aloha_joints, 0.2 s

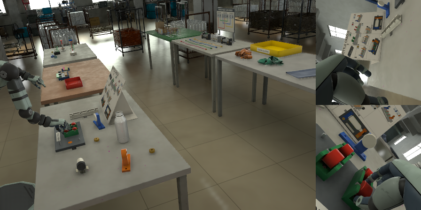R joints 138 40 -39 123 -42 41 -48, 424 -461 48, 30 -9 -95, 89 -32 31, 14, tips 11 22 105, 12 58 105, 5 38 53, -8 36 46. L joints 126 59 50 121 19 7 -100, 524 156 173, 47 -5 -88, -43 86 -27, 30, tips 13 -10 105, 13 -68 105, 5 -36 62, -8 -34 55. Torso joints 666. Base. Camera -47 -1965 794, 57 72 -40, 75 -65 -10
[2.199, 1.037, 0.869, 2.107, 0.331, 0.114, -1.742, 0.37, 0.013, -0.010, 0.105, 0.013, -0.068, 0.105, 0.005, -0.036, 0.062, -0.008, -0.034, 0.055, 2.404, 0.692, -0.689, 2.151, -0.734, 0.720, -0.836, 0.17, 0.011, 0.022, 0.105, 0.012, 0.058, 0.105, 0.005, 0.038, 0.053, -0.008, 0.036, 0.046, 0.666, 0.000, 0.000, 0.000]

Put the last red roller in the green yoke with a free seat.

[2.199, 1.037, 0.869, 2.107, 0.332, 0.114, -1.741, 0.38, 0.013, -0.010, 0.105, 0.013, -0.068, 0.105, 0.005, -0.037, 0.061, -0.008, -0.034, 0.055, 2.404, 0.692, -0.689, 2.151, -0.734, 0.721, -0.836, 0.17, 0.011, 0.021, 0.104, 0.012, 0.058, 0.105, 0.005, 0.038, 0.053, -0.008, 0.036, 0.046, 0.666, 0.000, 0.000, 0.000]
